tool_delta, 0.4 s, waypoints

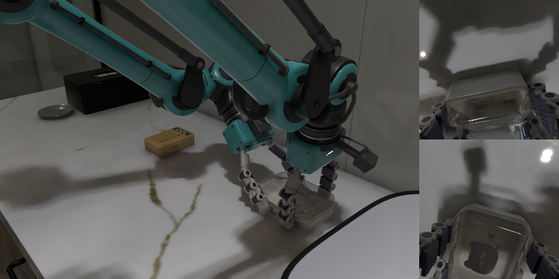R 159 408 606, 1 98 22, -78 15 -61, 88. L 125 412 648, 43 71 -56, 78 2 62, 86. Camera 432, -1 41 91, 100 3 0

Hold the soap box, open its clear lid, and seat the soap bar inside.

R496490505503500502491 L492487501513500491490
